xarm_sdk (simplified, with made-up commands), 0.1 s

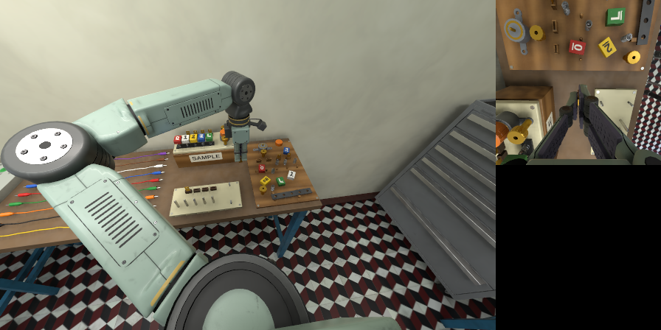R 674 -35 95, 1 0 -100, -100 -3 -1, 1. Base. Head -7 47. Camera 235 -10 517, 68 -8 -73, -12 -99 0
arm.set_servo_cartesian([674.2, -35.1, 94.5, -179.5, 0.1, -88.3])
arm.set_gripper_position(6)
base.move(0.0, 0.0, 0.0)
head.move(-6.8, 46.9)

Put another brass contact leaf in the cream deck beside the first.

arm.set_servo_cartesian([646.6, 28.6, 93.5, -179.9, 0.3, -88.3])
arm.set_gripper_position(0)
base.move(-0.1, 0.2, 0.0)
head.move(-6.8, 46.8)
